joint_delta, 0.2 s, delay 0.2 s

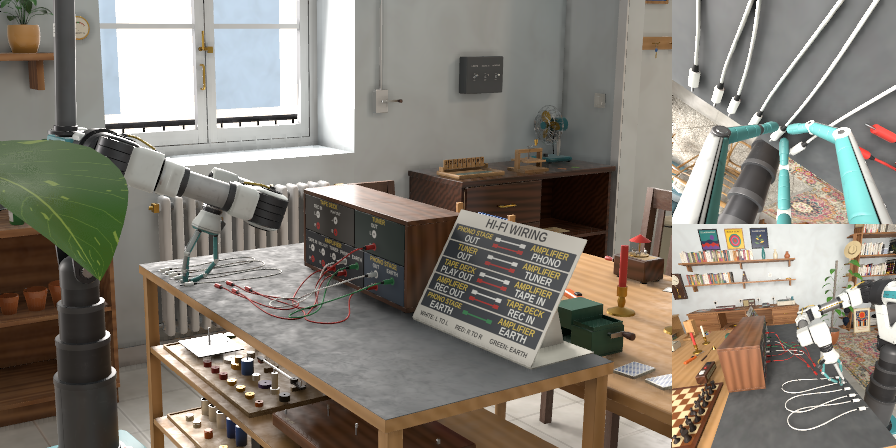R joints 70 24 -84 99 -90 92 -16, 340 37 12, -35 6 -93, 0 -100 -7, 17, tips 0 -16 199, 9 6 197, -14 9 199. Torso joints 339. Base. Camera -820 -2287 700, 57 79 -20, 81 -59 0

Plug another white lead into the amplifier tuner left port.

R497500498500499498500494t500503500i501499503m505497500 B500500500
